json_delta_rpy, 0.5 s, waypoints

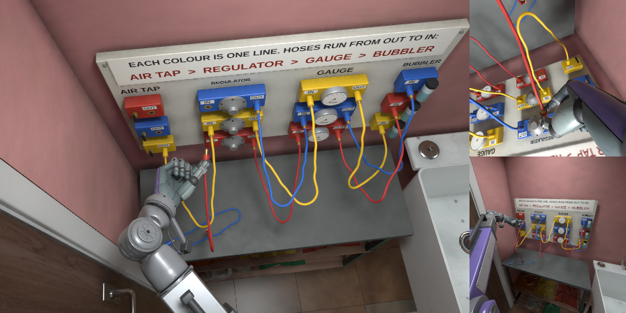R 682 114 428, 50 -86 6, 58 28 -76, 0, tips 15 39 122, 17 62 122, 7 32 70, -8 28 64, -17 31 56. Base. Camera 327 128 1277, 38 -9 -92, -24 -97 0

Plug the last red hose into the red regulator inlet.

{"arm": {"position": {"x": 67.8, "y": 10.1, "z": -130.4}, "rotation": {"roll": -7.0, "pitch": 25.6, "yaw": 9.1}, "thumb": {"thumb_x": 5.4, "thumb_y": 26.0, "thumb_z": -13.0}, "index": {"index_x": 3.5, "index_y": -27.1, "index_z": -10.5}, "middle": {"middle_x": 0.0, "middle_y": 0.1, "middle_z": 0.5}, "ring": {"ring_x": -0.1, "ring_y": -0.1, "ring_z": -0.9}, "little": {"little_x": 0.9, "little_y": -0.6, "little_z": 1.2}}}
